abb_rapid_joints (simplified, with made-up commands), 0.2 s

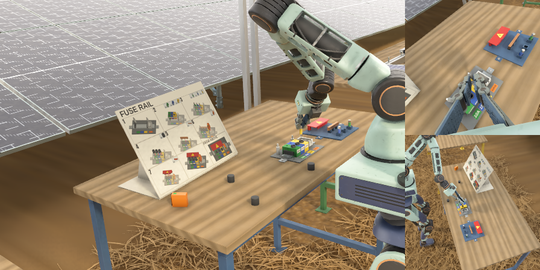R joints -23 52 -63 136 -38 -40 -109, 463 -299 958, 54 -44 -71, -63 -77 0, 9. Torso joints 406. Base. Camera -370 1098 1491, 65 -69 -32, -74 -66 -8
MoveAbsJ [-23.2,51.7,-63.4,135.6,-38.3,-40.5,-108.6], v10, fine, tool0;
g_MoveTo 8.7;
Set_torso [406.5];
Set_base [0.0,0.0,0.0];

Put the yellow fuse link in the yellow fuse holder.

MoveAbsJ [-23.1,52.3,-63.1,135.6,-37.8,-40.8,-108.6], v20, fine, tool0;
g_MoveTo 0.0;
